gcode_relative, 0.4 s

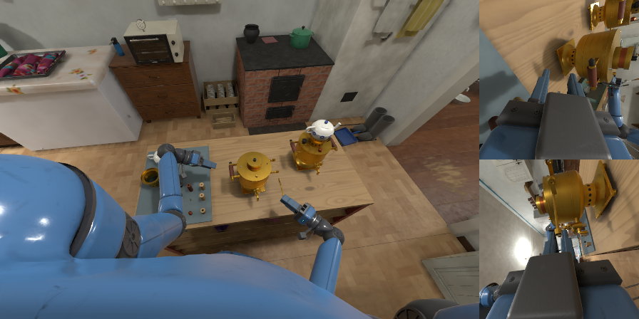R 420 -101 165, 47 88 0, 0 0 -100, 12. L 517 272 141, 27 -74 -62, -23 -67 70, 38. Base. Head 14 56. Camera 100 18 881, 55 14 -83, 25 -97 0

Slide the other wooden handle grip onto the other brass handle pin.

T1 G91 G1 X0.0 Y0.0 Z0.0 A0.0 B0.0 C0.0 S0.0
T2 G91 G1 X-32.3 Y14.0 Z24.6 A-4.2 B10.9 C10.0 S38.0
